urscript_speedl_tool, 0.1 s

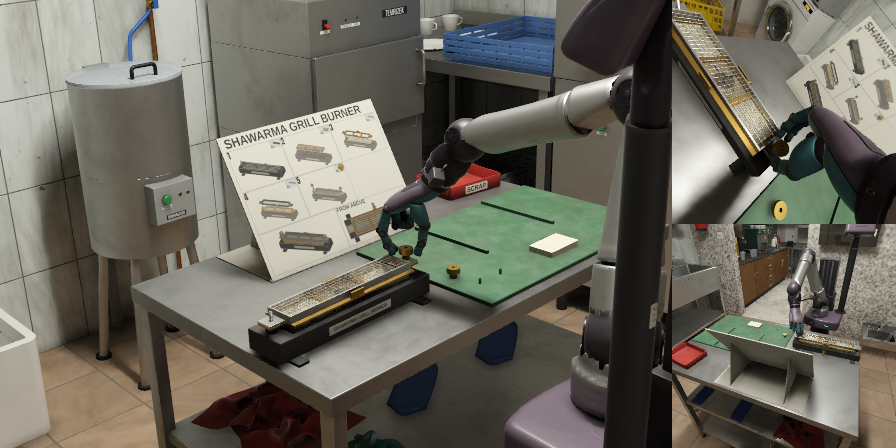R 98 661 1577, 1 100 -1, -94 2 35, 32, tips 15 23 124, 24 70 125, 7 70 126, -10 41 66, -22 39 59. Base. Camera 751, -2 36 93, 100 5 0

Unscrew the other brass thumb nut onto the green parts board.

speedl(in_tool([0.006, -0.002, 0.002, 0.03, -0.01, 1.21]), a=5)
rq_move(171)
set_thumb([0.000, 0.000, 0.000])
set_index([0.000, 0.000, 0.000])
set_middle([0.000, 0.000, 0.000])
set_ring([0.000, 0.000, 0.000])
set_little([0.000, 0.000, 0.000])
set_base([0.000, 0.000, 0.00])
